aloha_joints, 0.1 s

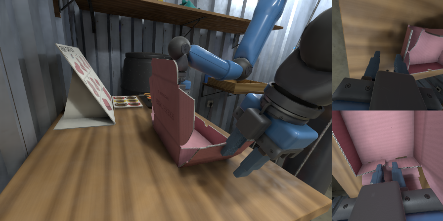R joints -17 15 92 0 -106 -82, 503 -87 875, 1 0 -100, 99 16 1, 22. L joints 13 1 110 22 -106 2, 455 221 892, 14 -33 -93, 11 -93 35, 35. Torso joints 719. Base. Camera 645 437 1068, -20 -92 -32, -98 19 7
[0.227, 0.022, 1.913, 0.378, -1.849, 0.028, 0.37, -0.295, 0.259, 1.602, -0.001, -1.858, -1.437, 0.23, 0.719, 0.000, 0.000, 0.000]

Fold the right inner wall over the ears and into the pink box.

[0.156, 0.030, 1.926, 0.415, -1.839, 0.116, 0.37, -0.294, 0.262, 1.563, 0.004, -1.832, -1.438, 0.24, 0.718, 0.000, 0.000, 0.000]
